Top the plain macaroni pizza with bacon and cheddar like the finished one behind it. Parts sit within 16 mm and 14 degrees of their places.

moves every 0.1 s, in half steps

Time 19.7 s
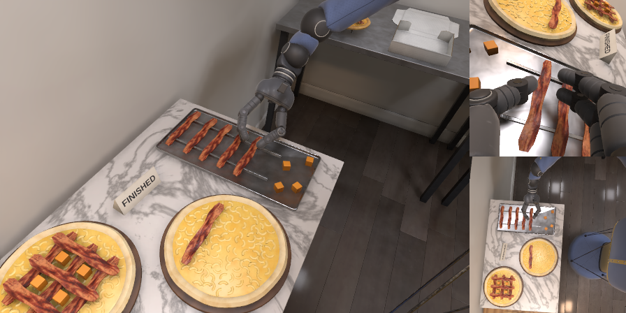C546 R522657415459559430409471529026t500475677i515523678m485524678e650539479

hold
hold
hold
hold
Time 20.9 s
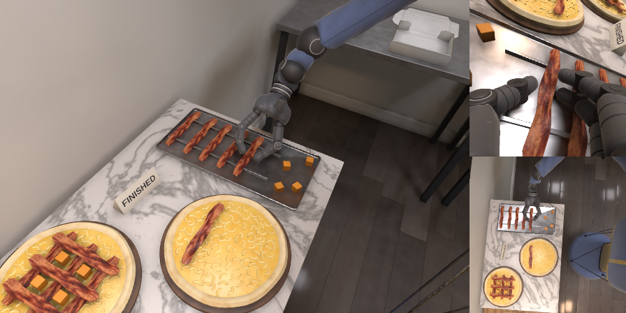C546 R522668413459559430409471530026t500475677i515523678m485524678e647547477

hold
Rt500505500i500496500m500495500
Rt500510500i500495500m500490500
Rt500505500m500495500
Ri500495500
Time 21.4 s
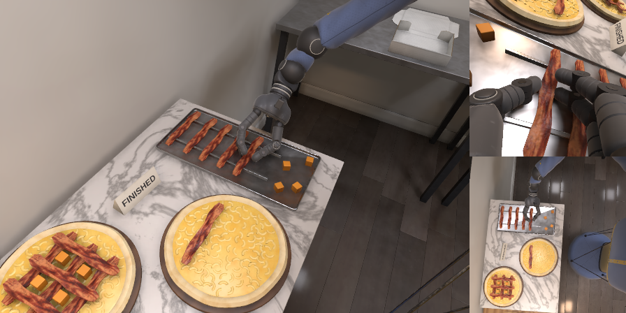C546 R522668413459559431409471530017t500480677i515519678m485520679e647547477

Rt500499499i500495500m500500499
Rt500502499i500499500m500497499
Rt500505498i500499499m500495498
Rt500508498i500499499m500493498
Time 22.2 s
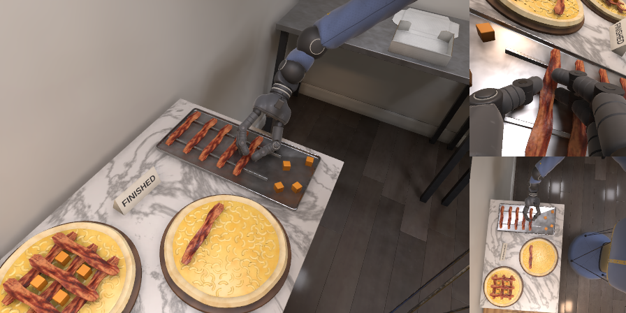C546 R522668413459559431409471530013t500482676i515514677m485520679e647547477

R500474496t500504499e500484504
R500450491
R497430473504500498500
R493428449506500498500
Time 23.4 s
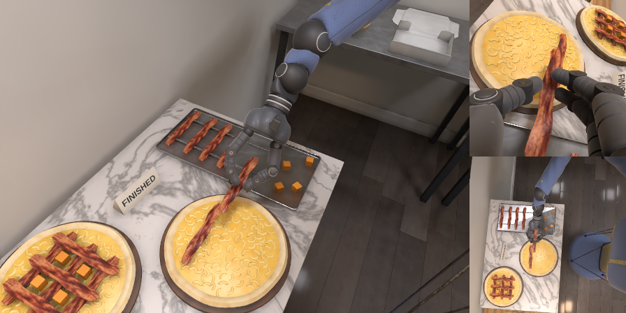C546 R513649369461567436408473528013t500482677i515514677m485520679e631543476

R481500397506500498500e434522479
R482502399506502498500e432524475
R483506401e433528470
R484510409504500498500
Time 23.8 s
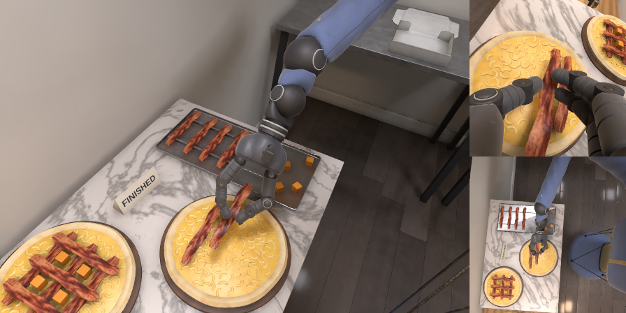C546 R508651347462569439408474528013t500482677i515514677m485520679e616549470

R489520435504500498500
R495526463504500498500
R500520485
hold
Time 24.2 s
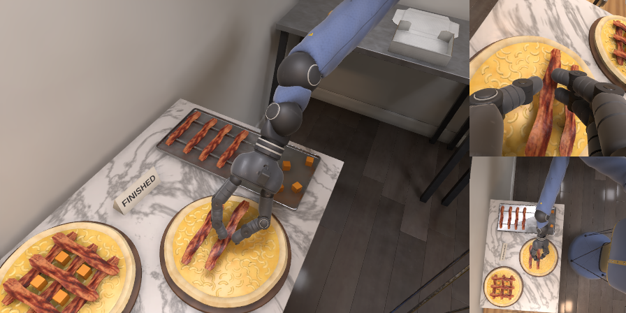C546 R507656341463571440407475527013t500482677i515514677m485520679e609554466

hold
hold
R499514498
R499532498e498512494
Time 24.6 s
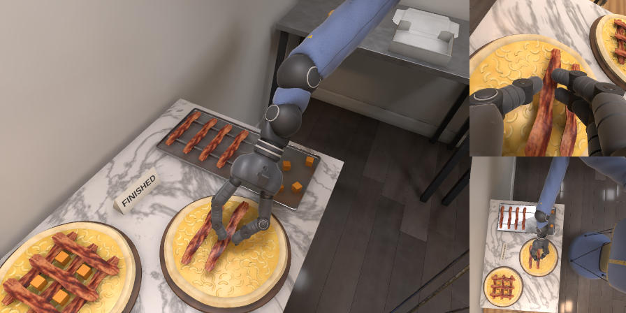C546 R507658341463571440407475527013t500482677i515514677m485520679e608554466

R499536498e497516493
R499526498
R502516499
hold
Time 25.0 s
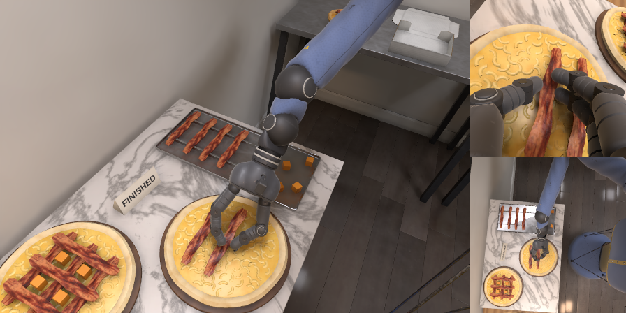C546 R507663341463571440407475527013t500482677i515514677m485520679e608557464

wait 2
Rt500503499m500494498
R501496497t500501500m500498500
Rt500499500i500501500m500501500
Rt500498500i500503500m500502500
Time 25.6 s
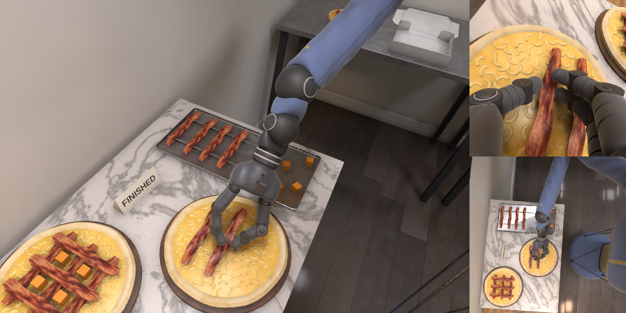C546 R507663341463571440407474527014t500481677i515514677m485521679e608557464

Rt500497500i500504500m500503500
Rt500497500
Ri500503500m500502500
Ri500503501m500499500
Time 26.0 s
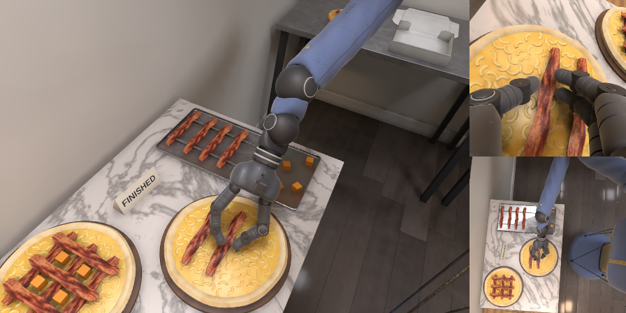C546 R507663341463571440407474527021t500478677i515518677m485523679e608557464

Rm500499499
Ri500502501m500498499
hold
hold
R501474502t500498500i500503500m500502500
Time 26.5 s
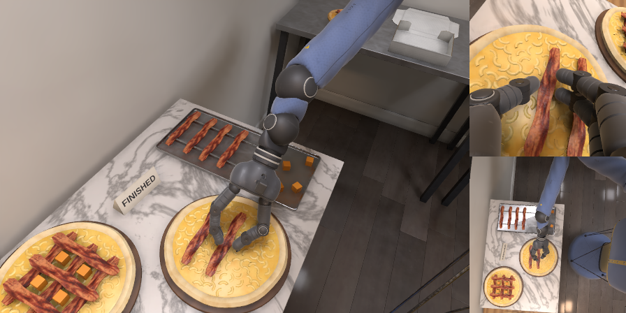C546 R507662341463571440407475527021t500477677i515521678m485522678e608557464

R503452512
R503448542498500501500e533460527
R505456572496500502500e551458532
R504468594494498502500e563462534
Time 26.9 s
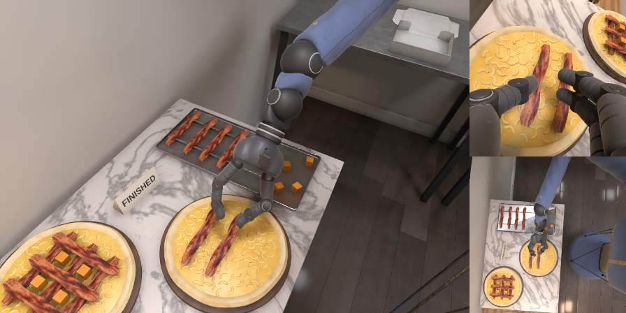C546 R508652353462569439408474528025t500475677i515523678m485524678e615550469

R504482601494498502500e566470530
R503490603494500502500e563476525
R504494601494500502500e557476521
R505496602495500504500e554478518
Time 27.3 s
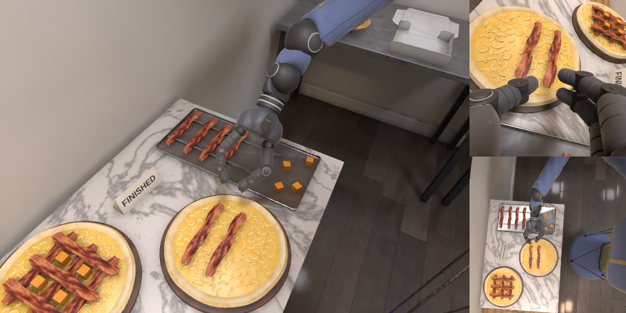C546 R509651375461566436408473529026t500475677i515523678m485524678e628544475

R504496601495498504500
R503498603
R503498603496500502500
R505502602494500502500e532488508
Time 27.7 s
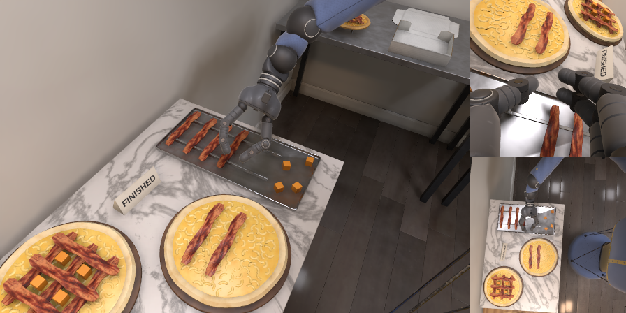C546 R510651398460563433408472529026t500475677i515523678m485524678e638540478

R507506602494500502500e522488506
R506510598494500502500e512494503
R503516588496500502500
R502528560499500503500
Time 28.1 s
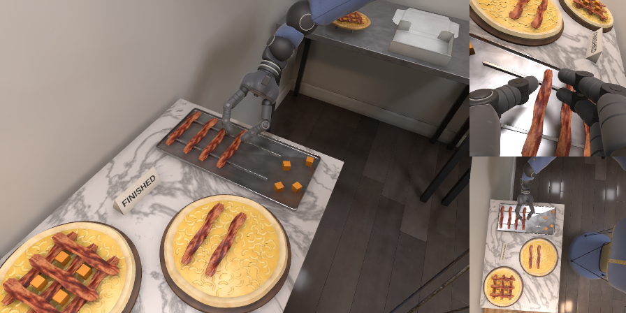C546 R511654419459560431409472530026t500475677i515523678m485524678e642538479

R502532530499500503500
R501522508
R500506500
hold
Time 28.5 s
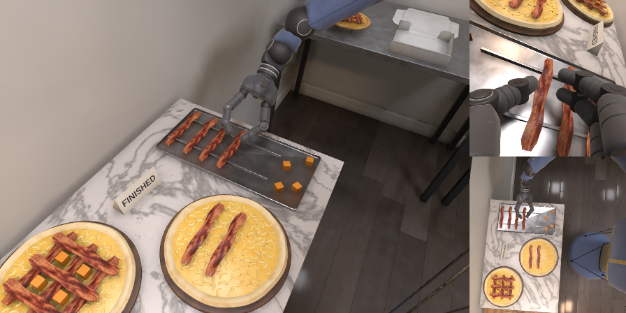C546 R512658422458559431409471530026t500475677i515523678m485524678e641541478

hold
R501496497
hold
hold
R501496497
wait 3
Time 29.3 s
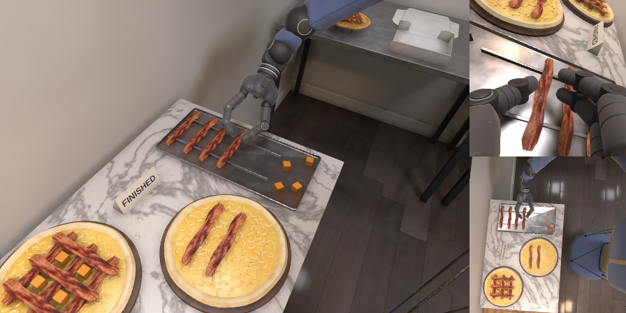C546 R512658422458559431409471530026t500475677i515523678m485524678e641541478

R495508489
R490522482
R494534485
R497538493
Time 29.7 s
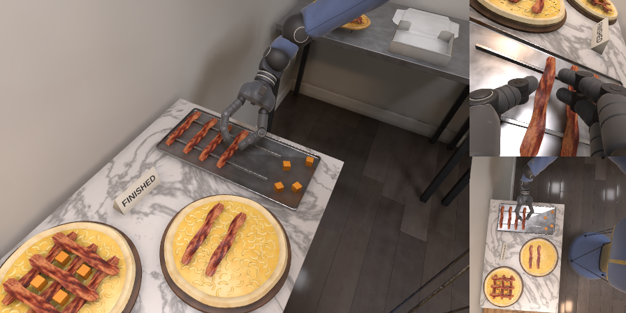C546 R510664420459559431409471530026t500475677i515523678m485524678e639544477

R501532497
R501522497
R501510497
R500500496500500500500
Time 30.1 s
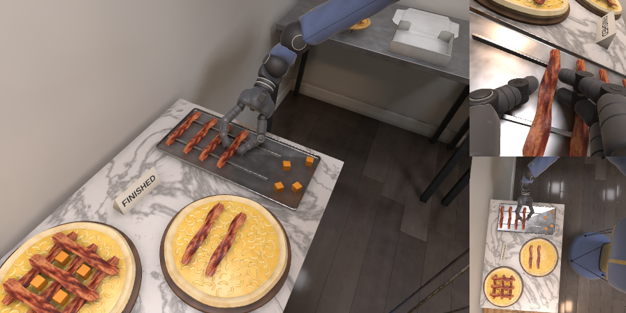C546 R510668420459559430409471530025t500476677i515523678m485524678e637548476

hold
hold
Rt500505500i500496500m500495500
Rt500506500i500490500
Ri500495500m500494500
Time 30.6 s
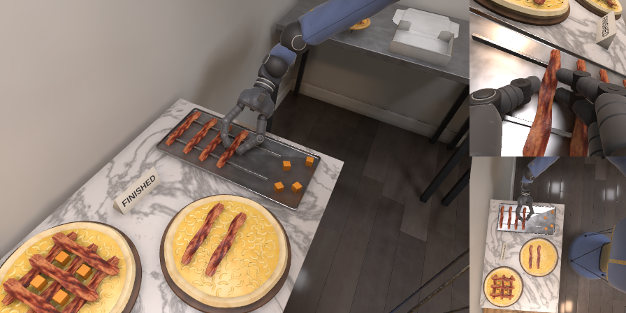C546 R510668419459559430409471530017t500480677i515518678m485521679e637548476

Rt500506500i500495500m500494500
Rt500502499i500500499m500498499
Rt500505498i500498499m500496498
Rt500506497i500497499m500494497
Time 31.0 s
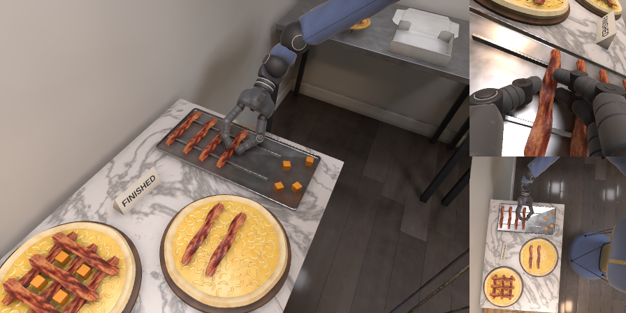C546 R510668419459559430409471530014t500481677i515516677m485520679e637548476

Ri500497499
hold
Rm500493498
hold
R501494497
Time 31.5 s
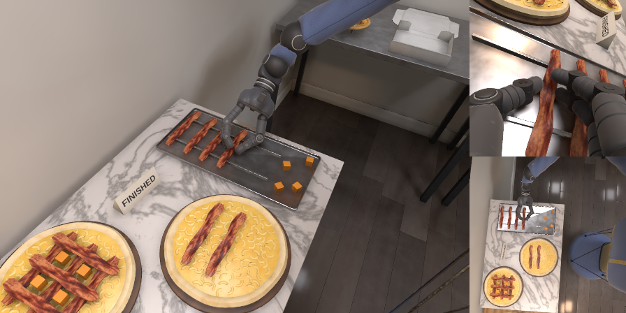C546 R510668419459559430409471530012t500482676i515513677m485520678e637548476

R501474497e500484504
R500450491e506472508
R502434471502500499500e517468510
R508430444504500498500e517472510
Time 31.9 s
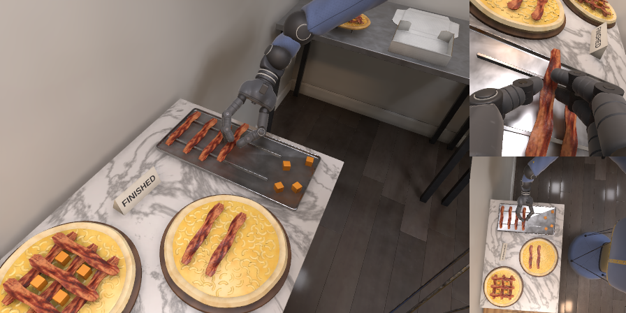C546 R510658416458559431409471530012t500482676i515513677m485520678e639542477

R511444421505500496500e511480506
R513464405505500496500e503496501
R511478399e495504498
R512484397504500498500e488508497
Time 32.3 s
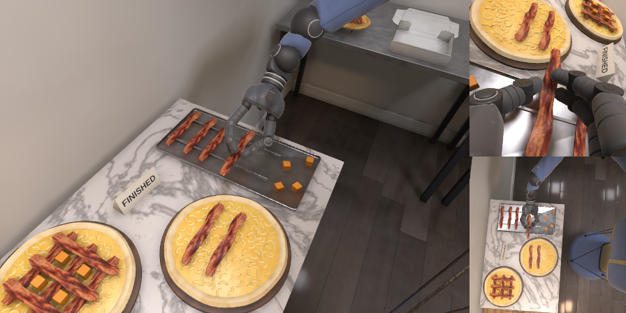C546 R513651396460563433409472529012t500482676i515513677m485520678e641540478

R514488396504500498500e485510496
R513492394504500498500e480514494
R514492396504500498500e474516491
R514494396505500496500e467518490
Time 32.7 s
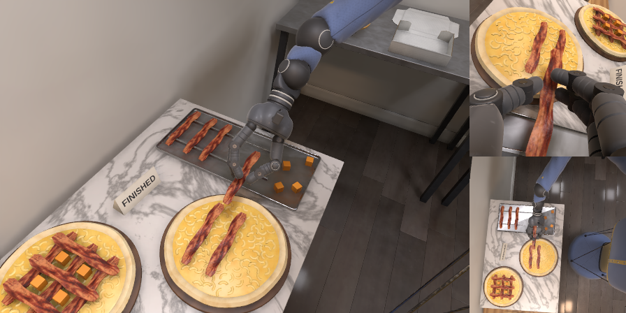C546 R515649374460565435408473529012t500482676i515513677m485520678e636542477

R515496395505502496500e464522487
R513498394e461524486
R514500396504500498500
R514502398506500498500
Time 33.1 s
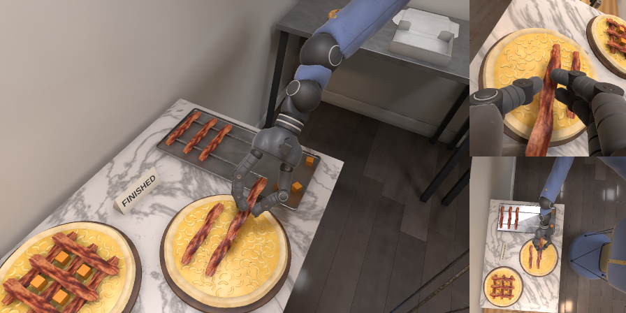C546 R518650352461568438408474529012t500482676i515513677m485520678e626548474

R513504399
R511510406504500498500e449530474
R510520432504500498500e460524478
R507526460
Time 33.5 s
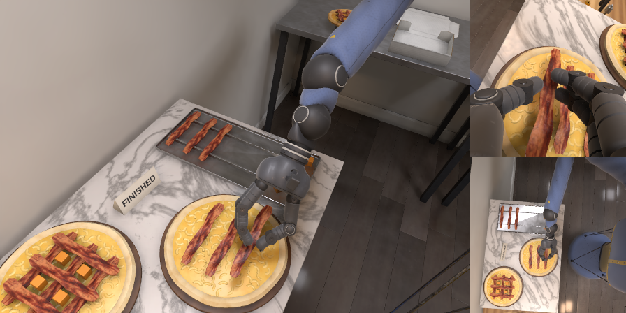C546 R520653335462570440408475528012t500482676i515513677m485520678e615554468

R504520483
R502506495
hold
hold
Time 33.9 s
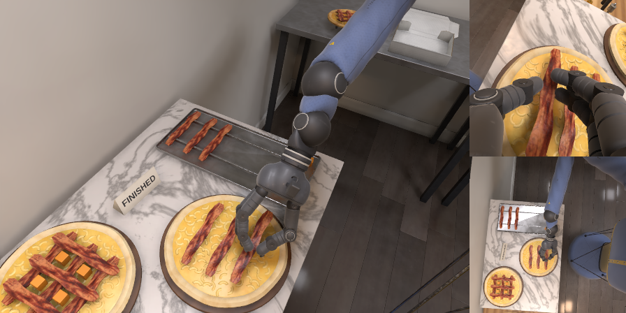C546 R520655334462570440408474528012t500482676i515513677m485520678e615557467

R500498496502502499500
hold
R501506497
R501524497
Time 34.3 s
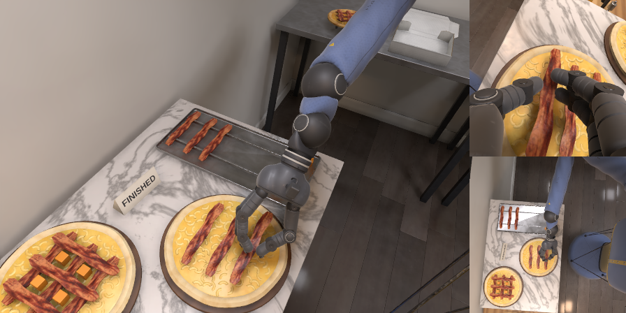C546 R520656334462571440408475529012t500482676i515513677m485520678e614557467

R503536497
R501534497502500499500
R499522498e498508496
R501508497t500504499m500492497e498498501
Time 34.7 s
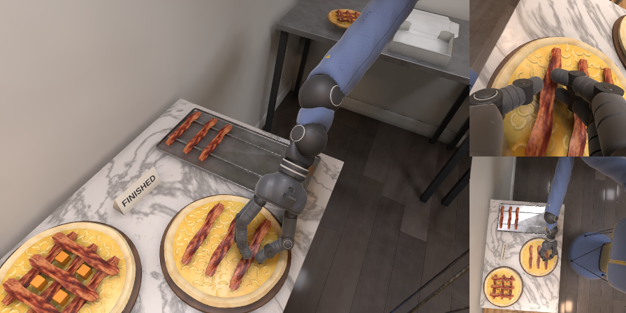C546 R520663334462571441408475529012t500482676i515513677m485520678e614561465

hold
hold
hold
Rt500502499m500496499
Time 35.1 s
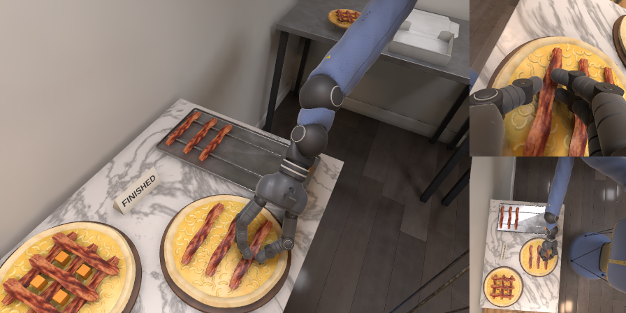C546 R520663334462571441408475529012t500482677i515513677m485520678e614561465

R499496498t500501500m500500501
Rt500499500i500502500m500502500
Rt500497500i500503500m500503500
Ri500504500
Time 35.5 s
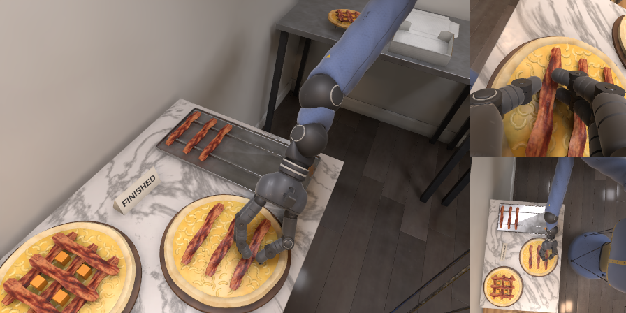C546 R520663334462571441408475529017t500480677i515515676m485523679e614560465

hold
Rt500498500i500504501m500499500
Ri500504501
hold
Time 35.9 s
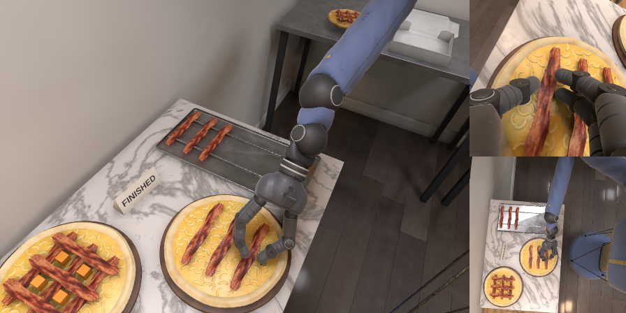C546 R520663334462571441408475529021t500478677i515519677m485522679e614560465

R501500497
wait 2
Rt500499500
hold
Rt500496500i500503500m500502499
hold
Rt500496500
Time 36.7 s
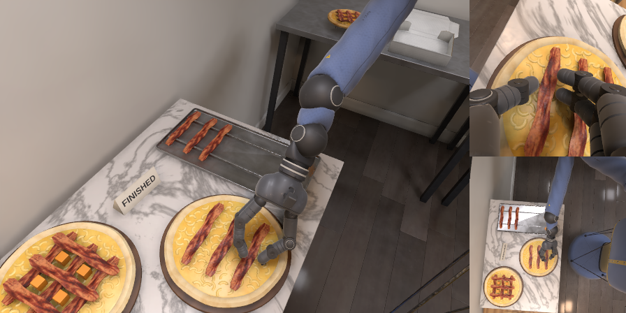C546 R520663334462571441408475529025t500476676i515523677m485523678e614561465

Rm500501500
R500486500t500497501
R498462505
R492448527498500501500t500500501
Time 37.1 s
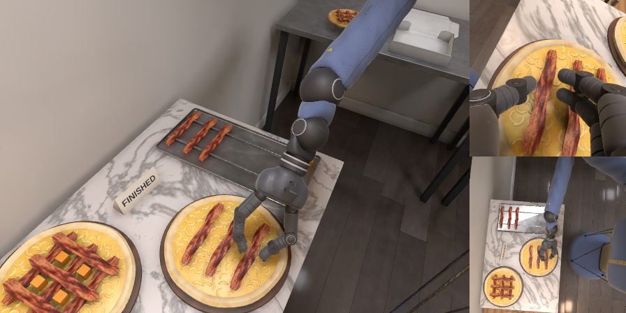C546 R520658335462571441408475529028t500473677i515523677m485524678e614559466

R487452560496500502500t500502500i500500501e537452530
R481464587496500502500e547450532
R476476600496498502500e550458529
R475488603494498502500e547468523
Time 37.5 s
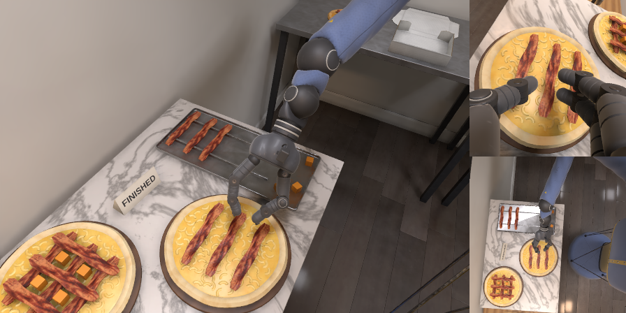C546 R516651355461569438408474529026t500475677i515523678m485524678e623549472

R475492603e544470520
R474494601497500503500e537478515
R474494601495500504500e533482512
R475496603494498502500e529480511
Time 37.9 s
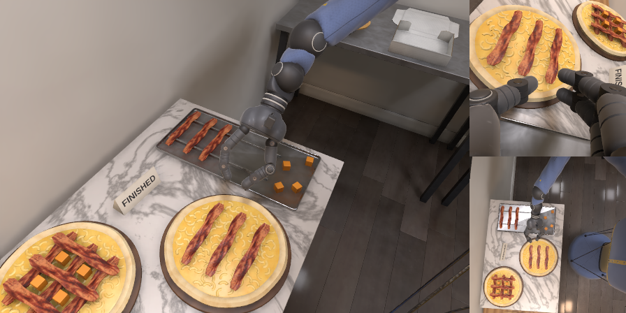C546 R510651378460565436408473530026t500475677i515523678m485524678e631544476

R476496604496498502500e521484508
R475500603497500503500e513488505
R475500603497500503500e511490504
R475502603496500502500e501492502
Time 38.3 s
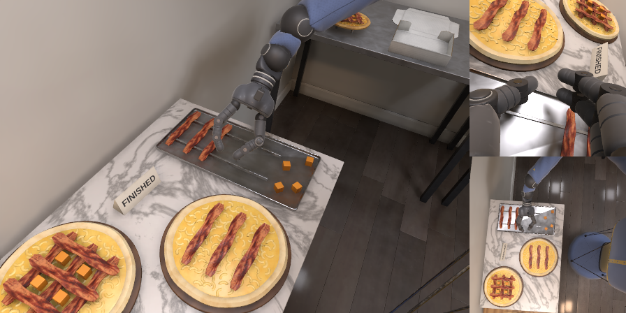C546 R505651401459563433409472530026t500475677i515523678m485524678e635540477

R477504602496500502500e494494501
R476508600497500503500e488500498
R477512597497500503500e485506496
R482520578496500502500e477512493
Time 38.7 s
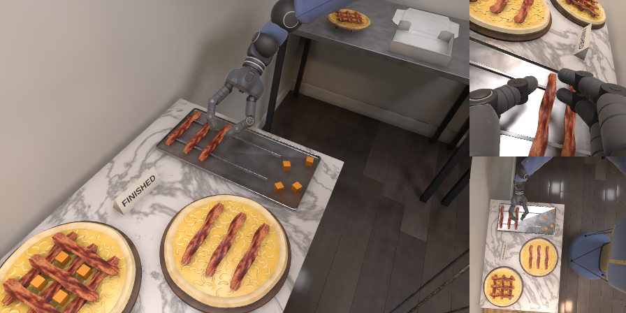C546 R500653423459560431409472530026t500475677i515523678m485524678e633540477

R488530549
R495528519
R499514503501500502500
hold
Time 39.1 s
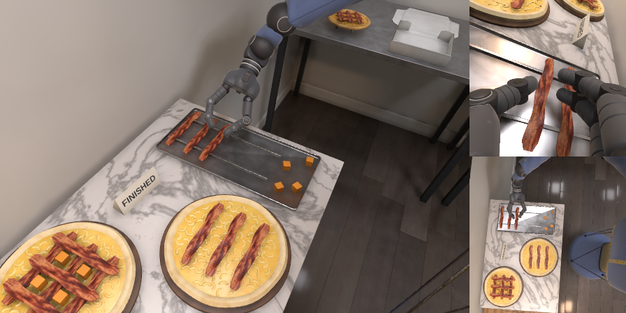C546 R499658428459559430409471530026t500475677i515523678m485524678e630542476

hold
hold
hold
R494508492
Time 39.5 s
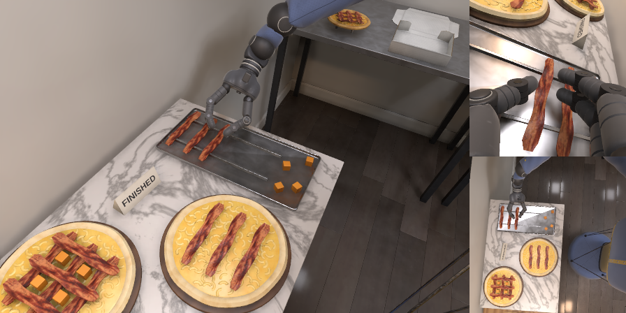C546 R499658428458559431409471530026t500475677i515523678m485524678e630542476

R491520484
R492532486
R497536493
R499530494
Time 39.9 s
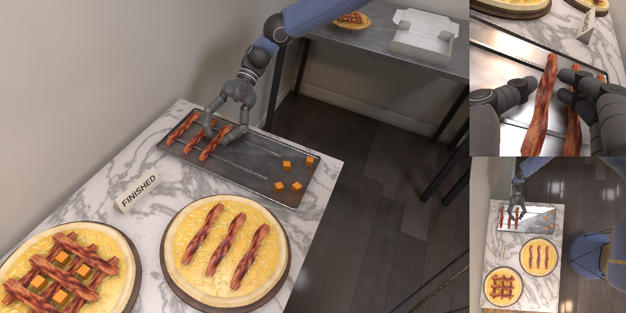C546 R498666426459559430409471530026t500475677i515523678m485524678e627547474

R501520497
R501510497
hold
R501498497
hold
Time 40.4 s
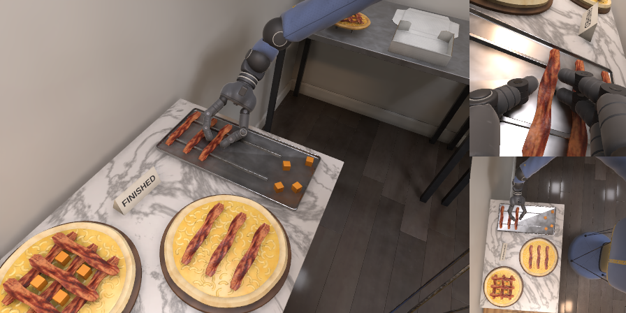C546 R498668426458559431409471530026t500475677i515523678m485524678e626549473

Rt500504500i500495500m500497501
Rt500505500i500494500m500490501
Rt500505500m500490500
Rt500505500i500494500m500494500
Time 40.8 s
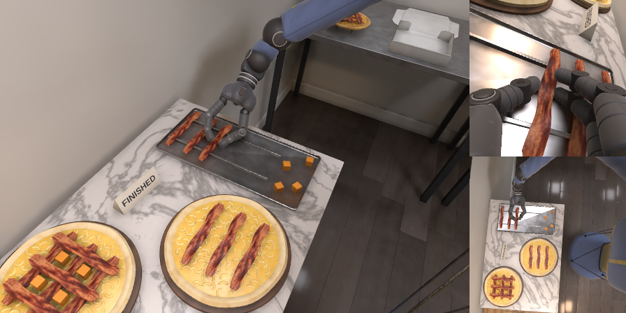C546 R497668426458559431409471530017t500479677i515518678m485518679e626549473

Rt500503499i500498499m500498498
Rt500506498i500497499m500496498
Rt500505497i500498498m500495497
Rt500506498i500497499m500493498
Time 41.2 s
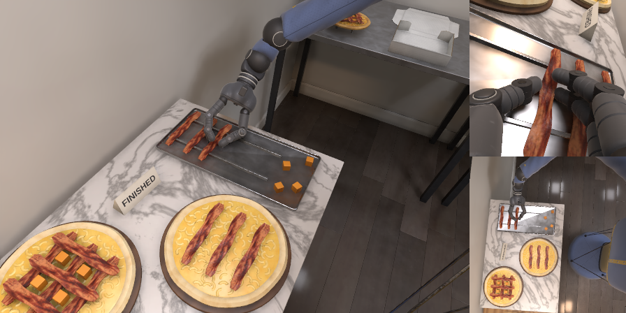C546 R498668426458559431409471530013t500481676i515514677m485519679e626549473

hold
hold
R501472497500502500500m500492498e502484506
R502448495500504500500
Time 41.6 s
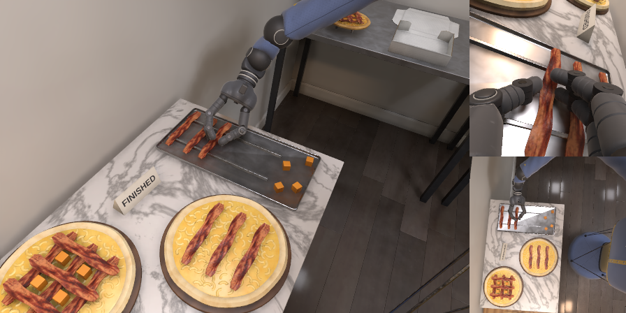C546 R497665426457559431410471531012t500481676i515513677m485520679e627547474

R505436487502516499500
R507438475503528497500
R512444462503534497500
R512452447504536498500
